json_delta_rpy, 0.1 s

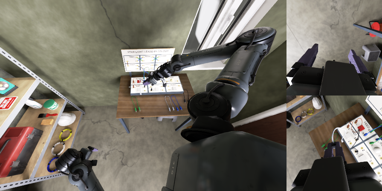R 345 -526 1094, 62 4 -78, 5 -100 -1, 12. L 491 63 950, 0 0 -100, 0 -100 0, 94. Base. Head -69 57. Camera 185 -65 1668, 20 -51 -84, -93 -36 0

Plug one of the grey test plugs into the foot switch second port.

{"right": {"position": {"x": -0.4, "y": -0.6, "z": 0.4}, "rotation": {"roll": 0.0, "pitch": -0.2, "yaw": 0.2}, "grip": 0.00}}
